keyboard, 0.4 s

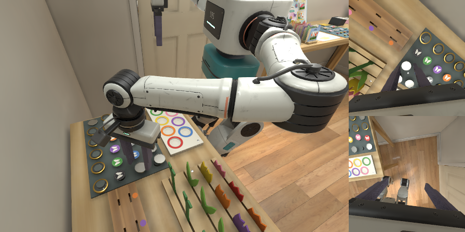R -71 255 836, 0 100 0, -14 0 99, 128. L -95 442 285, 0 100 1, -94 0 34, 46. Base. Camera 1285, 1 67 75, 100 -2 0

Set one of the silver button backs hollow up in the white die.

L> f2
